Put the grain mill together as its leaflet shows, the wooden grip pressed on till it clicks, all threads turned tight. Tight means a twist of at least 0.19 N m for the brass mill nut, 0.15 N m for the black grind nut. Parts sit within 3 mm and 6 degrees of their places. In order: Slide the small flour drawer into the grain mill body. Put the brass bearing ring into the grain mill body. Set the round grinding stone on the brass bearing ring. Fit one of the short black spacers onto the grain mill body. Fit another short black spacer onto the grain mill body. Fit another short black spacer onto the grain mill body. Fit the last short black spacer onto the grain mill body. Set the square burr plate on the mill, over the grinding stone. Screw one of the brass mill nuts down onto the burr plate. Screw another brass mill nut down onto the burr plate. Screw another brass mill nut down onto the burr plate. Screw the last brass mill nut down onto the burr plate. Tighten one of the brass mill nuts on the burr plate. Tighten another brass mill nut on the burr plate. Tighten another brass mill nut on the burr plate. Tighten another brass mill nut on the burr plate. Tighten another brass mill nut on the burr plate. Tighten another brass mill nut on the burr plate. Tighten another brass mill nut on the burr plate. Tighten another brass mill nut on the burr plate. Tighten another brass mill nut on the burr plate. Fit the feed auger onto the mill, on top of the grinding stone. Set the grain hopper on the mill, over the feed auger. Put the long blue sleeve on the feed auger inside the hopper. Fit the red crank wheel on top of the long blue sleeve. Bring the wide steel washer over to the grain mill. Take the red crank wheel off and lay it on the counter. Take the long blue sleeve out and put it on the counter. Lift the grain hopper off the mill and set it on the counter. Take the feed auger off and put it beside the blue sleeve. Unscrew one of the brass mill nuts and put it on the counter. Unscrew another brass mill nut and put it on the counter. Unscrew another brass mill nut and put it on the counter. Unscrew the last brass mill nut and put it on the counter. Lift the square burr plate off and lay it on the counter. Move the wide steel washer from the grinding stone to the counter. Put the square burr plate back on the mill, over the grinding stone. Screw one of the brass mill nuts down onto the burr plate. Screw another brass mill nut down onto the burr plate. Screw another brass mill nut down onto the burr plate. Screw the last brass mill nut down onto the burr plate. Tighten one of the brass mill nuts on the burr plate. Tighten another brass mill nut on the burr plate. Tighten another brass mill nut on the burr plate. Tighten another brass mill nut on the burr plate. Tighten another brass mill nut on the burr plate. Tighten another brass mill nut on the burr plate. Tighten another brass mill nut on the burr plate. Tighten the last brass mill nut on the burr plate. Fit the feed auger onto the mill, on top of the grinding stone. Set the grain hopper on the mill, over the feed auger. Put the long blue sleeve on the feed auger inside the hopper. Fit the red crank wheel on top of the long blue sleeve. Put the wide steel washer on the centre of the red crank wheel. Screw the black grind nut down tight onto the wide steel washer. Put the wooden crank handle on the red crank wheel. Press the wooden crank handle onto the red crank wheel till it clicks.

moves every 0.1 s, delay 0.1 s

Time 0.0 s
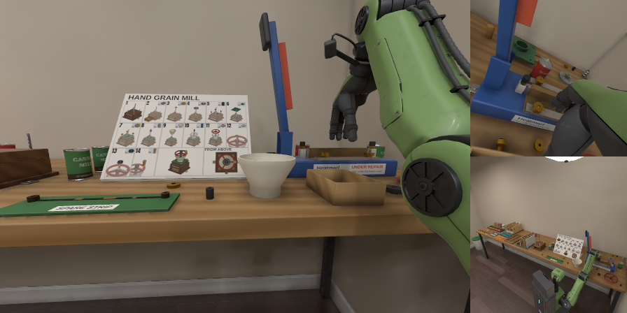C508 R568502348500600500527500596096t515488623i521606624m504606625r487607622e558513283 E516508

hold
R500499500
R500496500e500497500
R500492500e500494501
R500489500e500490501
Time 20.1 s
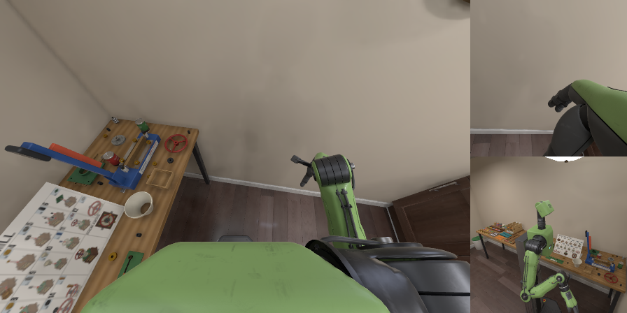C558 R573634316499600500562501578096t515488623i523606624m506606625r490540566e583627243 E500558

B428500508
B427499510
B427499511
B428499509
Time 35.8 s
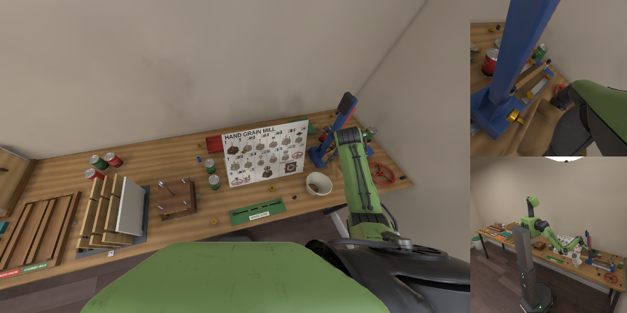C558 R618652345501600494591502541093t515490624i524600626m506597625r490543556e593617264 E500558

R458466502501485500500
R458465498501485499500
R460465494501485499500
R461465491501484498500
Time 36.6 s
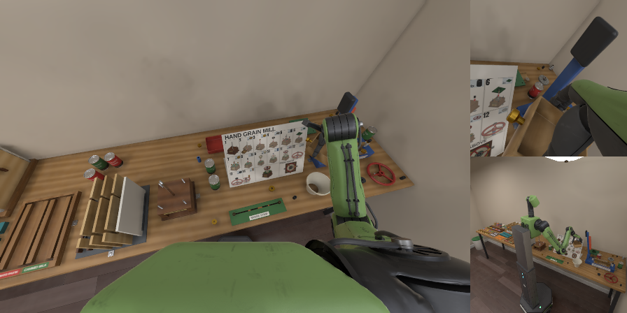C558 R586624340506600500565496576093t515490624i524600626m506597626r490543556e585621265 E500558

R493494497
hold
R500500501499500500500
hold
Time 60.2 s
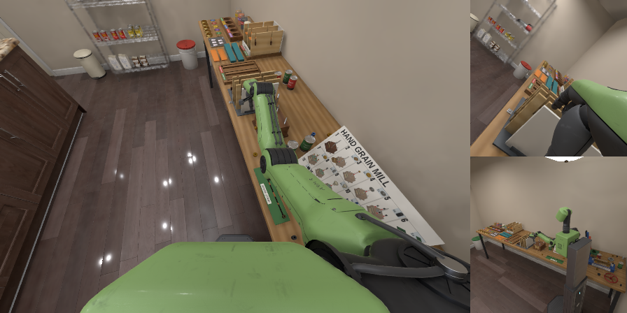C558 R518629416503593536474466590071t515488623i515605624m506543575r490540566e534600305 E500558

hold
hold
hold
hold
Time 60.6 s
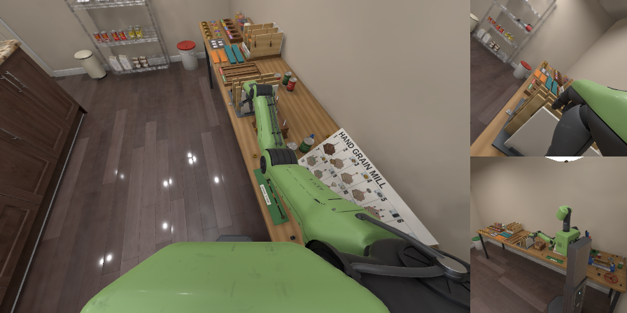C558 R518630416503593536474466590071t515488623i515605624m506543575r490540566e534601305 E500558

R506510491498502501500t500513502i500492502
R514522481496504502500t500516500i500489502
R519531473494505502500t500515498i500488501
R520531470493505502500t500510492i500489495
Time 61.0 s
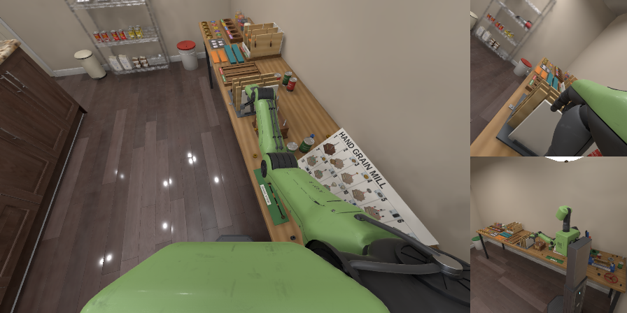C558 R521635412503594533476468592057t515499625i515598626m506543575r490540566e536605302 E500558

R520531466493506503500t501512484i500490490
R520529465493506503500t501510486i501488483
R519528463493506502500t500504491i501491486
R519527462493506502500t500503496i500497492
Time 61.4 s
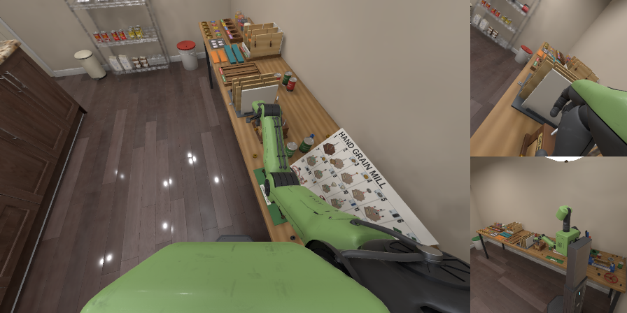C558 R529648398501597524485477596033t516514610i516582615m506543575r490540566e539616292 E500558

R518525460493505501500t499501500i499500500
R517523459493505501500t500509498i501493498m500500497r500501498
R516521458493505501500t500503499i501497499m500500499r500501500
R515519457493506501500t501507498i501492497m500500498r500500498
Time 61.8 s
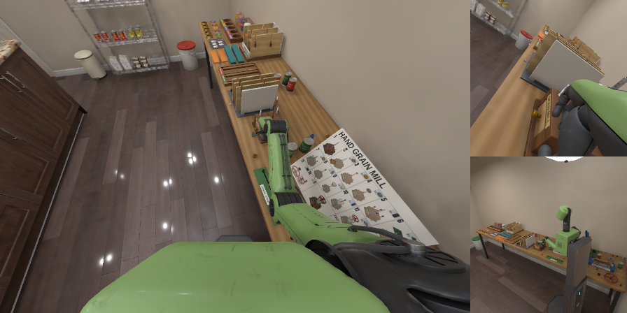C558 R538659379501599513494487599023t516520607i516574607m506543573r490540565e544627275 E500558

R515517455494506501500t500496500i499503501m500500501r500500501
R514515455494505501500
R512512458494504500500r500500502
R509509465495503500500i500502500m500500501
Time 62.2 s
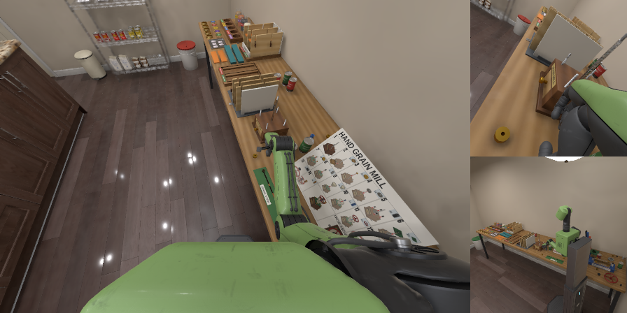C558 R543666362500600505502495600025t516519606i516575607m506543573r490541565e547632264 E500558

R505505479496502500500
hold
hold
R500500501500500500500
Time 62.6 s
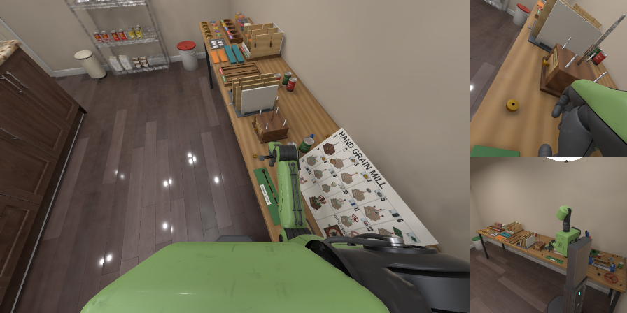C558 R546668353500600500505500600027t516517606i516576607m506543574r490540566e549634257 E500558

B499500499
R500500500 B492500493
B479500482
B463501469
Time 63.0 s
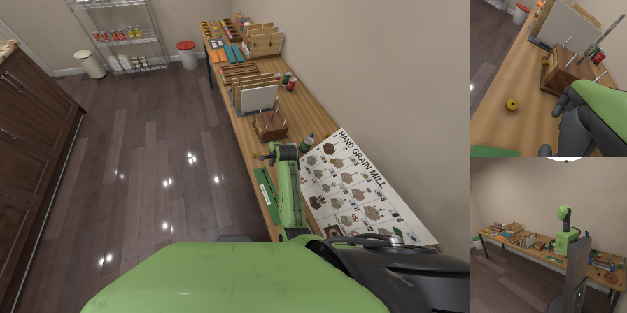C558 R546668352500600500505500600027t516517606i516577607m506543574r490540566e549633256 E500558

R501497495 B451502457
B443503451
B440503449
B441503452
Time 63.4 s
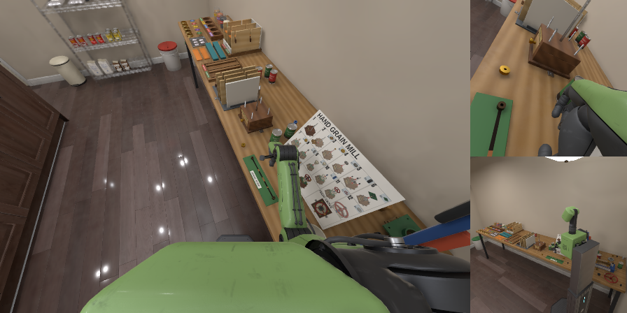C558 R546668353500600500505500600027t516517606i516577607m506543574r490540566e549633257 E500558

B447502456
B457502465
B470501475
B485500489
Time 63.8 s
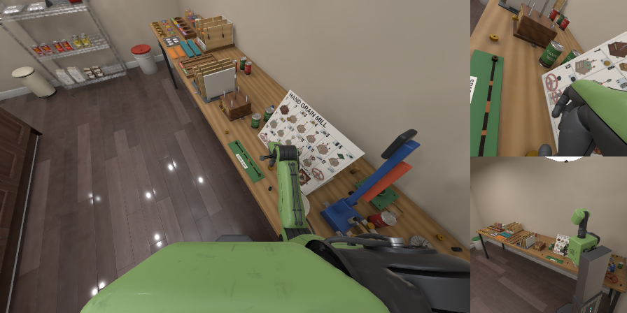C558 R546668353500600500505500600027t516517606i516577607m506543574r490540566e549634258 E500558

R499502504
hold
hold
hold
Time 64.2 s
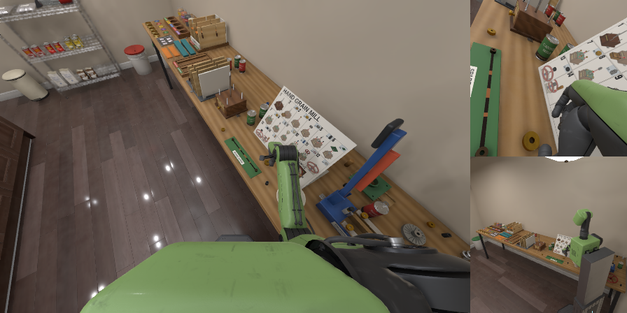C558 R546668352500600500505500600027t516517606i516577607m506543574r490540566e549633256 E500558

hold
R501512500
R501526502
R501533502
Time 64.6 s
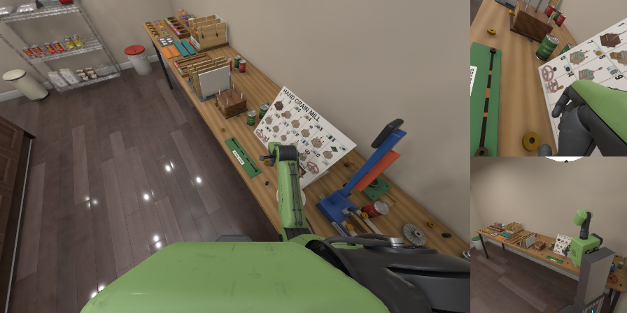C558 R546670353500600500505500600027t516517606i516577607m506543574r490540566e549634257 E500558

R501531501
R501525499
R500518499
R500510500
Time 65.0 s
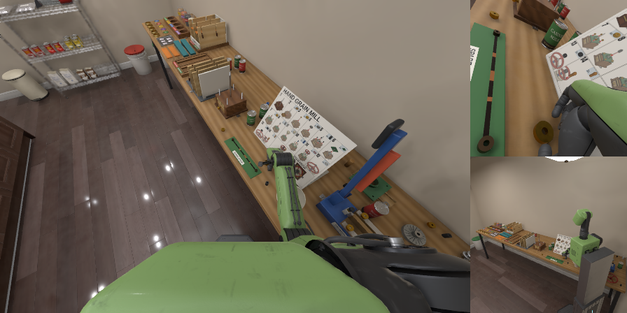C558 R546683353500600500505500600027t516517606i516577607m506543574r490540566e549634256 E500558

hold
R500500501
hold
hold
R499500500
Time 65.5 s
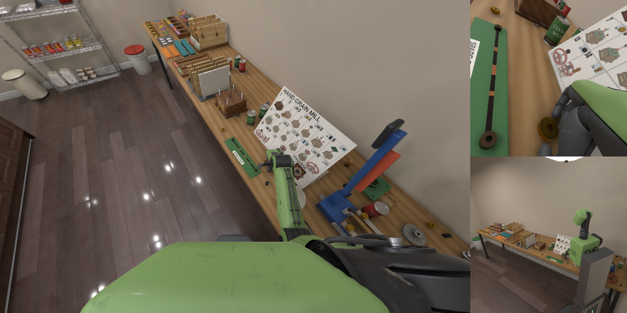C558 R546685353500600500505500600027t516517606i516577607m506543574r490540566e549634256 E500558

R499501500
hold
hold
R500501500
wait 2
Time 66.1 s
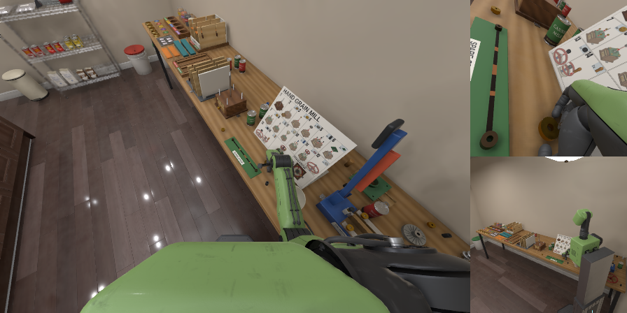C558 R546685353500600500505500600027t516517606i516577607m506543574r490540566e549634256 E500558

hold
Rt500505500i500495500
hold
Rt501504500i501495500
Rt501502500i501495500
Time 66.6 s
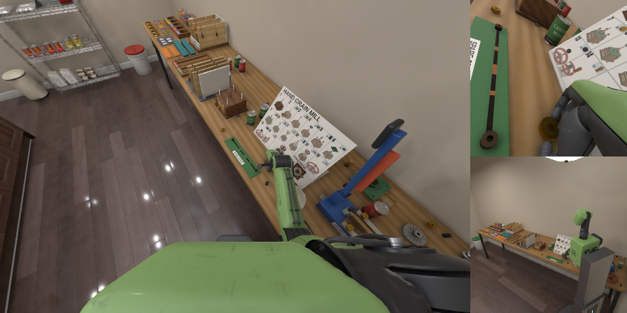C558 R546685353500600500505500600021t516522606i517572607m506543574r490540566e549634256 E500558

Ri501495500
Rt500499500i500495500
Rt499496500i500495500
Ri500495500
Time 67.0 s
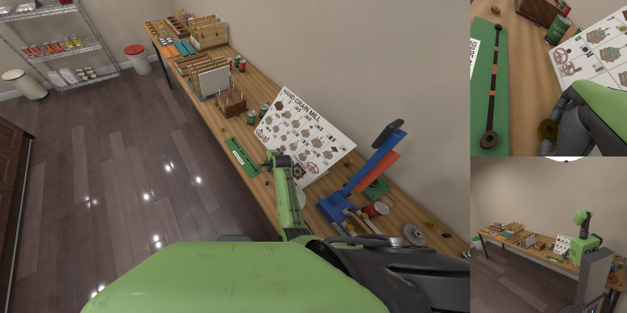C558 R546685353500600500505500600018t517521606i517566608m506543574r490540566e549634256 E500558

Ri501495500
Rt500499500i501495500
Ri500495500
Rt500501500i500499500
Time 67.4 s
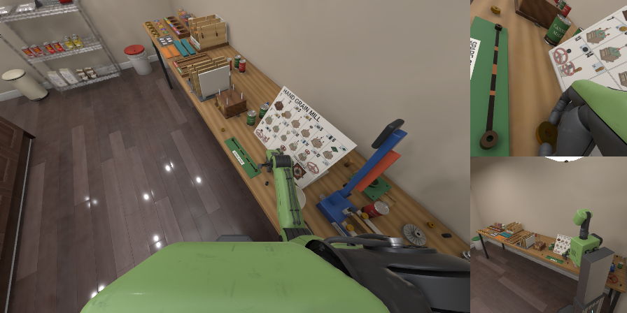C558 R546685353500600500505500600019t516519607i518561608m506543574r490540566e549634256 E500558

R500501500t500504499i500498498m500500498r500500498
Rt500505499m500500497r500500497
Rt501505499i501496498m500500497
Rm500500497r500500497
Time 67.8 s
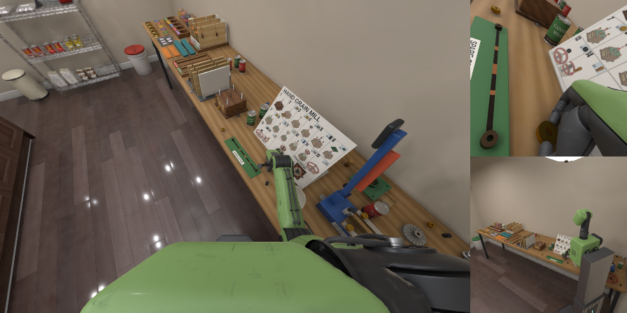C558 R546686353500600500505500600016t516521606i518562608m506543572r490540564e549634256 E500558

Rt500502499m500500497r500500497
Rm500500497
Rm500500497r500500497
hold
Rt499502499m500500497r500501498
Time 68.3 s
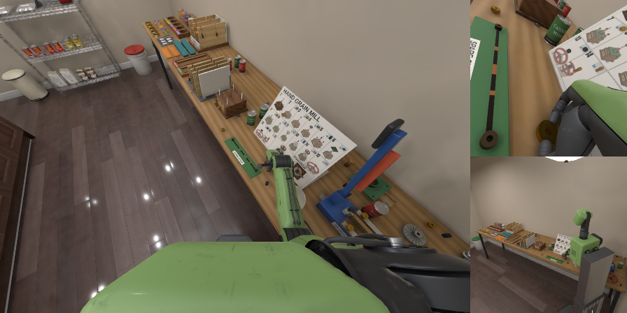C558 R546685353500600500505500600016t517522607i518562608m506543567r490541560e549634256 E500558

R500500499
R500498499
R500495500m500501499r500501499
R500493501
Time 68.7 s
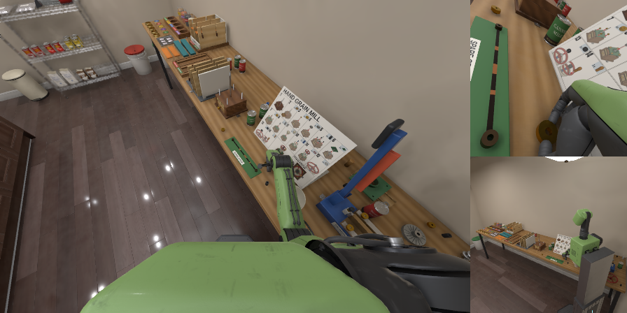C558 R546685353500600500505500600016t517522607i518562608m506543565r490541558e549634255 E500558

R500491501
R500489500
R499485505
R497480514
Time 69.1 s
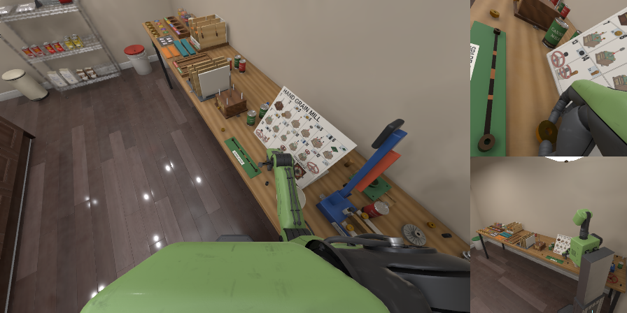C558 R546682353500600500505500600016t517522607i518562608m506544564r490542558e549634256 E500558

R495474526500499500500
R493470536
R492467541500498501500
R492465541
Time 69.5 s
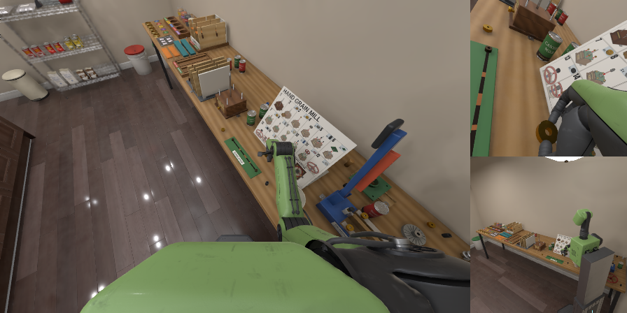C558 R545672363500600500504500600016t517522607i518562608m506544564r490542558e548631266 E500558

R492462539500498500500
R491461537500497500500
R491459535500497500500
R491457532500498500500
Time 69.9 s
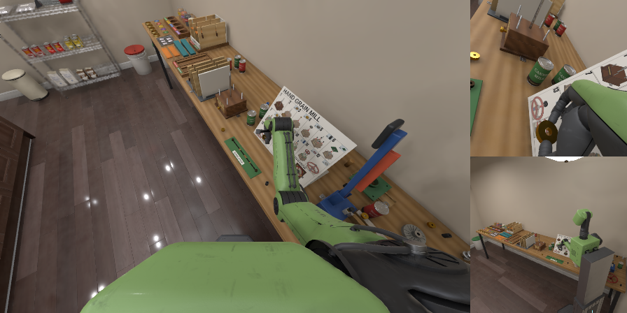C558 R541656379499600500500500600016t517522607i518562608m506544564r490542558e546622284 E500558

R491455530501497500500
R490454527501497500500
R491453525500497500500
R491452523500497500500
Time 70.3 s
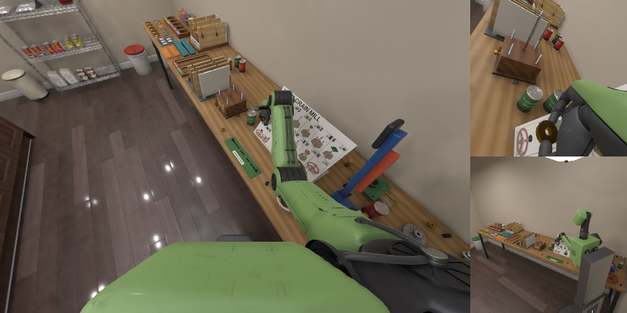C558 R537638392499600500496500600016t517522607i518562608m506544564r490542558e543610298 E500558

R491454520500497500500
R491458516500497499500
R494469511
R497484505
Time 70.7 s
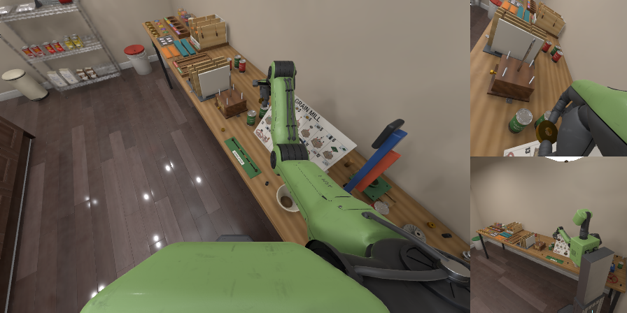C558 R533619401500600500492500600016t517522607i518562608m506544564r490542558e541597309 E500558

hold
hold
hold
hold
R500501500500500500500
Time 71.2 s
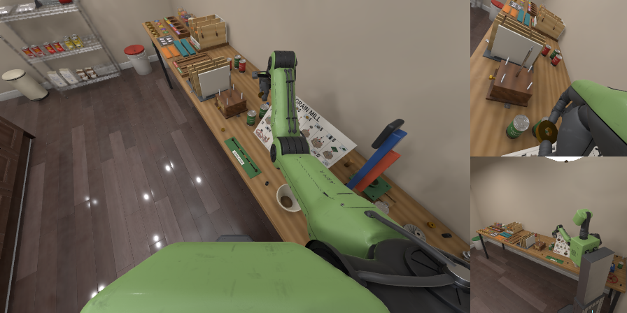C558 R533615402500600500491500600016t517522607i518562608m506544564r490542558e541594311 E500558

hold
hold
hold
B503500502
B512500506
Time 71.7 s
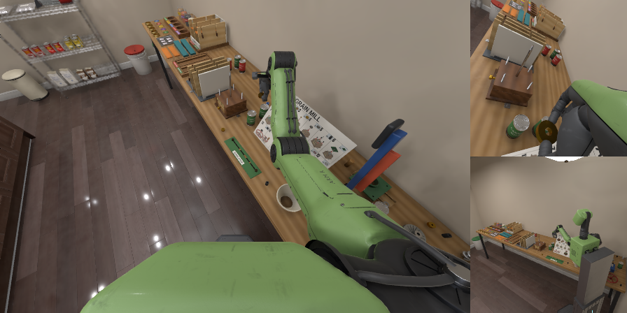C558 R533615402500600500491500600016t517522607i518562608m506544564r490542558e541594311 E500558

B526500512
B539501518
B550501524
B558502526
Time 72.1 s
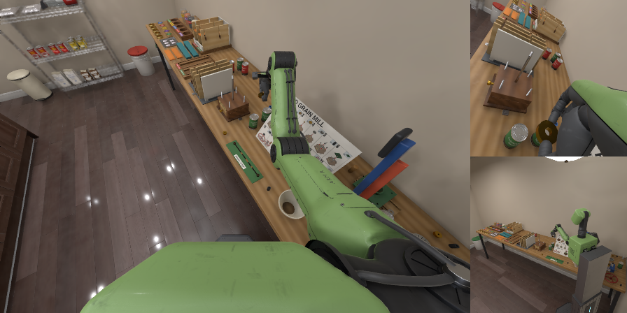C558 R533615402500600500492500600016t517522607i518562608m506544564r490542558e540594315 E500558

B564502527
R499499500 B565502528
B563502526
B558502524
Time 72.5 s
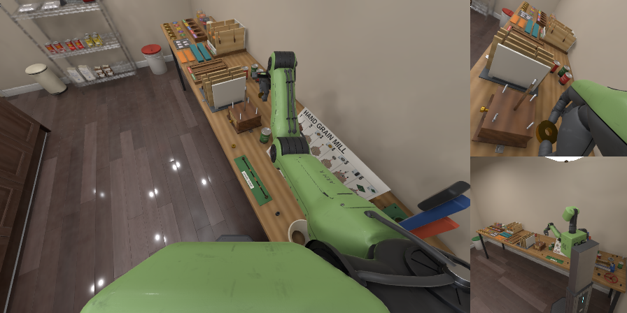C558 R533615402500600500491500600016t517522607i518562608m506544564r490542558e541594311 E500558

Rt498502499 B551501520
B541501516
B529501512
B515501506
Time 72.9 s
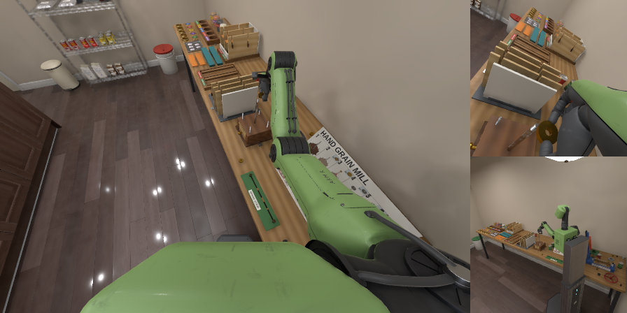C558 R533616402500600499491501600016t515522607i518562608m506544564r490542558e541594311 E500558

hold
hold
hold
hold
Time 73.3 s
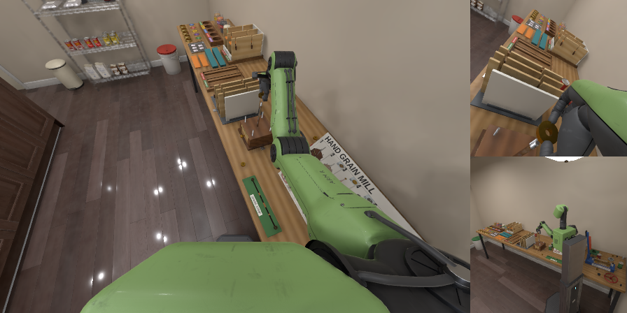C558 R533615402500600500491500600016t515522607i518562608m506544564r490542558e541594311 E500558

R500502502
hold
hold
hold
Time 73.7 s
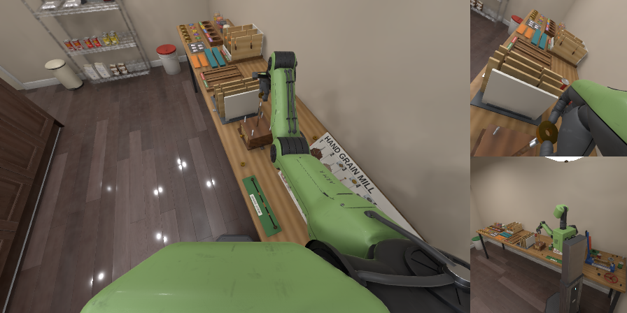C558 R533615402500600500492500600016t515522607i518562608m506544564r490542558e541594310 E500558

hold
hold
R500510499 B500500500
R500517497
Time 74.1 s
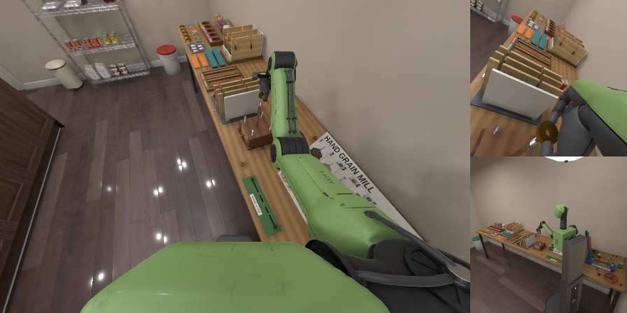C558 R533615402500600500492500600016t515522607i518562608m506544564r490542558e541594310 E500558

R500514497
hold
hold
R500500500
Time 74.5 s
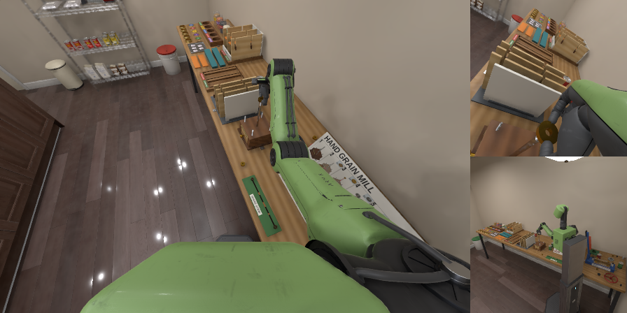C558 R533620401500600500492500600016t515522607i518562608m506544564r490542558e541596309 E500558

R500501500t501502499
R501504502
R501508503
R500509503
R500509501
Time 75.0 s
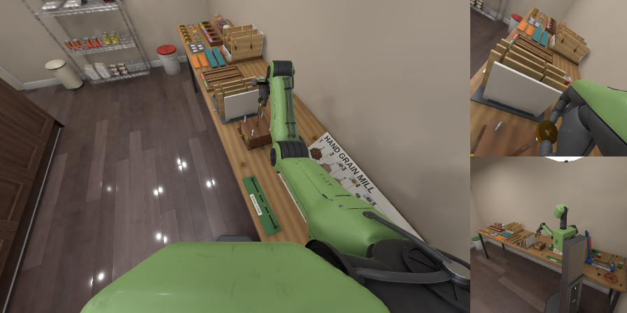C558 R533622402500600500492500600016t516522607i518562608m506544564r490542558e541596309 E500558

R500509500
R500508500
R500504500
R500501500
